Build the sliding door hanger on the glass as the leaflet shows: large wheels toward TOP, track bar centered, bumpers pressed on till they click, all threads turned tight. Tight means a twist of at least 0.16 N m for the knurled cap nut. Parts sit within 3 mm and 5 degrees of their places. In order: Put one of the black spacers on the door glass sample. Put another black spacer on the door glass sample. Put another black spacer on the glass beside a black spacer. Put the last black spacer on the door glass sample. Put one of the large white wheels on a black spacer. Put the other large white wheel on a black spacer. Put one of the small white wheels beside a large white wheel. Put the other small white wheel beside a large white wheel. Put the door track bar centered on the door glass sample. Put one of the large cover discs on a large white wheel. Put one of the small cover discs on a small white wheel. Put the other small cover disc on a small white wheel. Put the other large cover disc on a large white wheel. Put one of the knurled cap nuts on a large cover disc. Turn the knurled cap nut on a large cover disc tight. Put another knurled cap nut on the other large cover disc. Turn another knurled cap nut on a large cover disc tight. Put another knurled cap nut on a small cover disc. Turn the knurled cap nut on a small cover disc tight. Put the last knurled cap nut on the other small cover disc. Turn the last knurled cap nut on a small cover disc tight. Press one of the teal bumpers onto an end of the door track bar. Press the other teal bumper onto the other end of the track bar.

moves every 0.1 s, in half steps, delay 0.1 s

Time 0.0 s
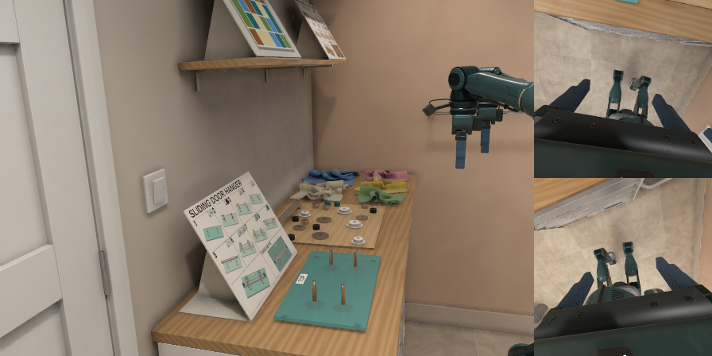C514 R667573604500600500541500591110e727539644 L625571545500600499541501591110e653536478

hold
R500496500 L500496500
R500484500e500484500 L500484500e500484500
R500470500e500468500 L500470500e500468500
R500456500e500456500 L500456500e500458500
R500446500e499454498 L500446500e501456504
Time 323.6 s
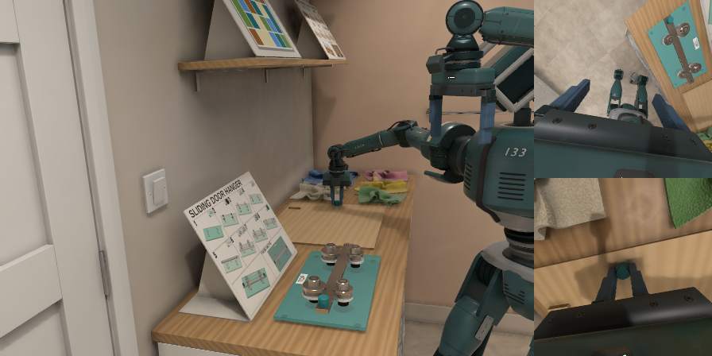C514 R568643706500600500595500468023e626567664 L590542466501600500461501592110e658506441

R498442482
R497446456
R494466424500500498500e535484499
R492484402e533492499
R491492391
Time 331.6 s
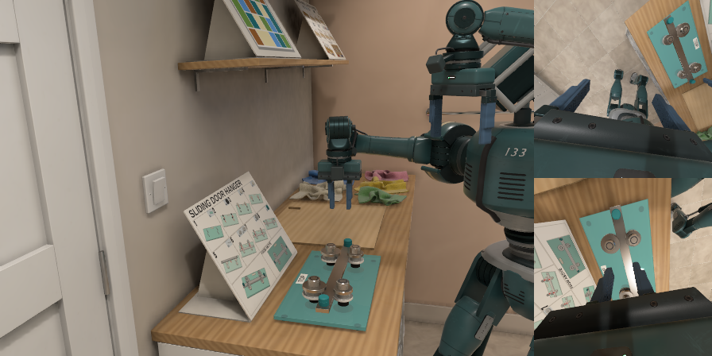C514 R545599550501600500595500467034e561565620 L590542466501600500461501592110e658506441

done
